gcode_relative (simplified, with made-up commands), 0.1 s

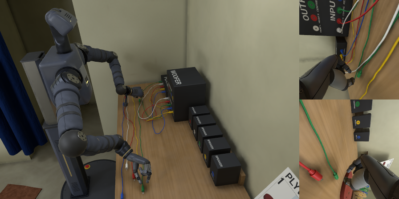R 353 -476 52, -1 -71 -70, 100 -3 2, 6, tips 15 31 124, 16 62 126, 6 43 74, -10 40 66, -21 39 60. L 420 294 45, 10 70 -71, -99 11 -3, 6, tips 15 -31 124, 15 -61 125, 6 -44 74, -10 -40 66, -21 -39 59. Base. Camera 335 -1157 915, 10 84 -53, 98 -16 -7

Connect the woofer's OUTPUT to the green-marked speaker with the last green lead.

T1 G91 G1 X-1.6 Y-0.5 Z-1.3 A0.1 B-0.2 C-0.4 S5.9
T2 G91 G1 X0.0 Y0.0 Z0.0 A0.0 B0.0 C0.0 S6.6
